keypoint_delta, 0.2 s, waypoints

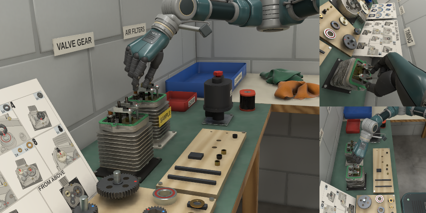R -57 199 902, -30 94 16, -56 -4 -83, 13, tips 15 27 124, 15 66 125, 6 43 74, -10 40 66, -21 39 59. Base. Camera 1240, -1 28 96, 100 5 0

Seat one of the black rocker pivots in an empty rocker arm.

R500500500503500504498500497t500499500i499502500m500500500r500500499l500500500
